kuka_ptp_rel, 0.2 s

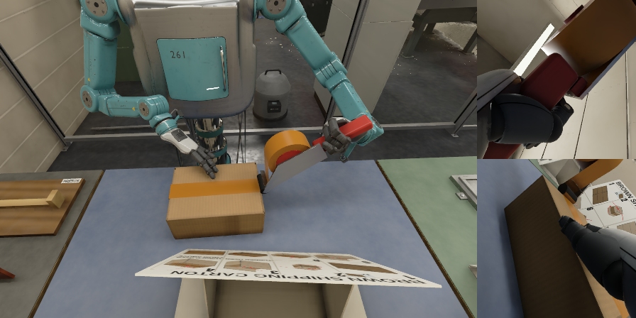R joints 10 27 -53 125 2 -56 12, 340 -19 66, 28 8 -96, 62 75 24, 30, tips 55 104 75, 27 144 97, 4 153 102. L joints -1 44 2 88 -10 60 -4, 483 346 270, 96 -24 17, 29 79 -54, 0, tips 38 -72 97, 20 -36 76, 5 -36 76. Torso joints 380. Base. Camera 839 125 616, -70 0 -71, 2 100 -2

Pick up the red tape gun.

R: PTP_REL {A1 0.08, A2 0.10, A3 0.07, A4 -0.07, A5 0.22, A6 0.11, A7 -0.01}
R: GRIP(14.4)
L: PTP_REL {A1 0.57, A2 -0.58, A3 -0.91, A4 -1.44, A5 -1.16, A6 0.93, A7 -1.29}
SET_base({forward 0.0, left 0.3, turn_left 0.05})
